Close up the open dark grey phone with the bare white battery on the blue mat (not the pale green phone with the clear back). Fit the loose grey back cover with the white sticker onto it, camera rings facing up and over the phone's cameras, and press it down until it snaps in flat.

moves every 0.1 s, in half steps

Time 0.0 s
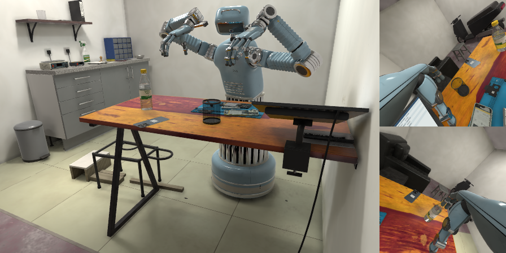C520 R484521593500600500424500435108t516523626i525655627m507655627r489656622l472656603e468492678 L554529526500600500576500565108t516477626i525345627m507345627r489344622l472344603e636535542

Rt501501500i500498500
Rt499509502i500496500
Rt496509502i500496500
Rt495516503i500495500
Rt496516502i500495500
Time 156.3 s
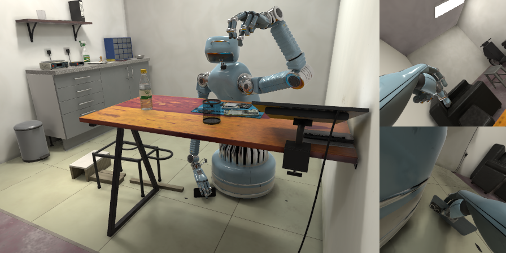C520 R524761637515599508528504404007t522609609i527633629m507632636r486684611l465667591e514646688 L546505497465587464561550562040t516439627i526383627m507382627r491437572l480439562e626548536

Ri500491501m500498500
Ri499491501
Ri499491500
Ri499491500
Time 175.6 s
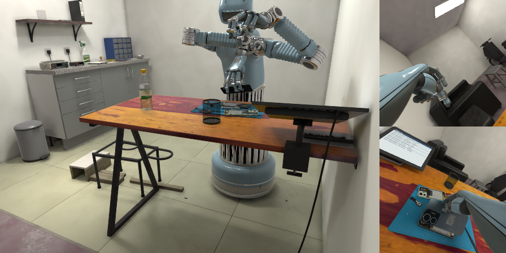C520 R567564571529595509443525422000t523610609i527610629m507612631r486684611l465668590e504502618 L546505497465587464561550562040t516439627i526383627m507382627r491437572l480439562e646529549

Rm500495499
hold
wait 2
R500502500500500502500
R500506498502500504500
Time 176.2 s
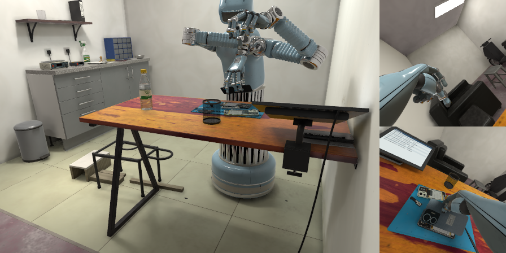C520 R567565570528596510443525422000t523610609i527610629m507612631r486684611l465668590e504502618 L546505497465587464561550562040t516439627i526383627m507382627r491437572l480439562e646529549

R500512496506502506500
R498518496506504508500
R500524498506504508500
R500526498506504506500
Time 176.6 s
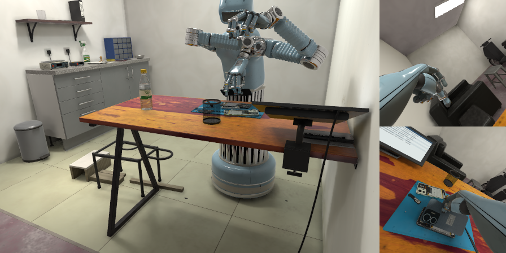C520 R567569570523596513439525425000t523610609i527610629m507612631r486684611l465668590e508502616 L546505497465587464561550562040t516439627i526383627m507382627r491437572l480439562e646529549

R500528498508504506500
R500528498506504506500
R502524500504504504500
R500518500504502504500
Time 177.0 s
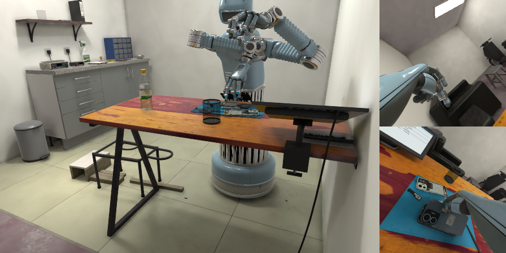C520 R567575569520597517436526428000t523610609i527610629m507612631r486684611l465668590e512505614 L546505497465587464561550562040t516439627i526383627m507382627r491437572l480439562e646529549

R500514500
R500510500502500502500
hold
hold
hold
